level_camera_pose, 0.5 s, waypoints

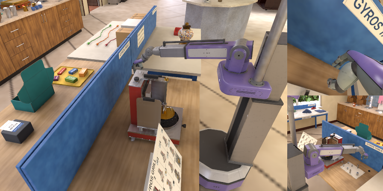R -59 846 1525, 0 100 0, -91 0 42, 40, tips 15 20 122, 24 75 123, 7 75 123, -9 32 78, -18 32 70. Base. Camera 1021, 0 59 81, 100 1 0
R485711631500600500409500542040t500500500i500500500m500500500r500500500l500500500 B500500500

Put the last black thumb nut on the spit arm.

R485739660500600500403500523040t500499500l501501500
